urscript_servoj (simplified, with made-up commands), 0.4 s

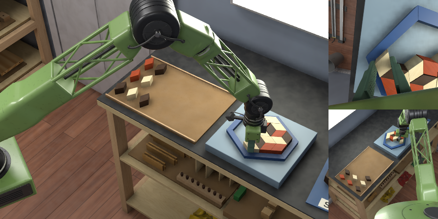R joints 18 53 91 2 36 15, 904 -277 60, 1 1 -100, 57 82 2, 31. Torso joints 708. Base. Camera 121 -1264 1485, 30 64 -70, 89 -46 -4
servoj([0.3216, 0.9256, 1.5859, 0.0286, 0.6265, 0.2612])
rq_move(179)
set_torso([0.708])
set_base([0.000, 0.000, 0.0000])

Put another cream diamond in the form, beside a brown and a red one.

servoj([0.3219, 0.9279, 1.5860, 0.0291, 0.6242, 0.2606])
rq_move(142)
set_base([0.000, 0.000, 0.0002])
